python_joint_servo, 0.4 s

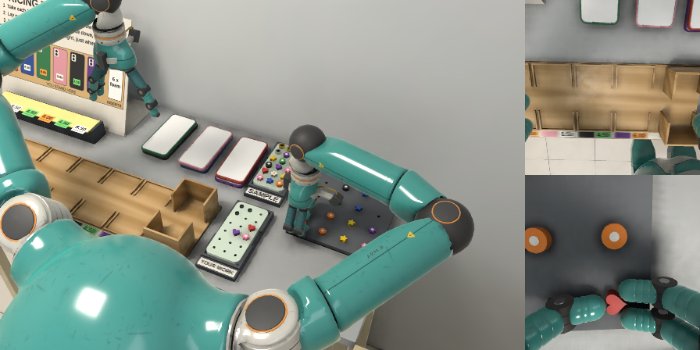R joints 127 68 -78 116 -78 88 75, 471 -133 11, 0 -1 -100, -100 -1 0, 10, tips 0 -14 129, 12 13 131, -12 13 130. L joints 159 88 -81 104 -55 115 -33, 427 266 245, 0 0 -100, 0 -100 0, 126, tips 0 75 145, 12 -74 147, -12 -74 147. Torso joints 259. Base. Camera -287 -416 928, 65 33 -69, 45 -89 0
right.servo_j([2.220, 1.190, -1.368, 2.024, -1.368, 1.542, 1.316])
right.gripper.move(0.010)
right.move_thumb(0.000, -0.014, 0.129)
right.move_index(0.012, 0.013, 0.131)
right.move_middle(-0.012, 0.013, 0.130)
left.servo_j([2.767, 1.530, -1.414, 1.811, -0.967, 2.002, -0.570])
left.gripper.move(0.126)
left.move_thumb(0.000, 0.075, 0.145)
left.move_index(0.012, -0.074, 0.147)
left.move_middle(-0.012, -0.074, 0.147)
torso.move(0.259)
base.move(0.000, 0.000, 0.000)

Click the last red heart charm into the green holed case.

right.servo_j([2.218, 1.188, -1.370, 2.024, -1.369, 1.540, 1.316])
right.gripper.move(0.002)
right.move_index(0.012, 0.008, 0.131)
right.move_middle(-0.012, 0.005, 0.130)
left.servo_j([2.766, 1.530, -1.415, 1.810, -0.967, 2.002, -0.571])
